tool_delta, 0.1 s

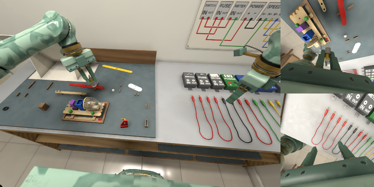R 363 324 249, 1 100 0, 79 0 61, 69. L -221 342 346, 24 94 -24, 71 0 70, 18. Base. Camera 514, 0 78 62, 100 0 0

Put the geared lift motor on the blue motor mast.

R500500500 L494467491514500534482 B500500500
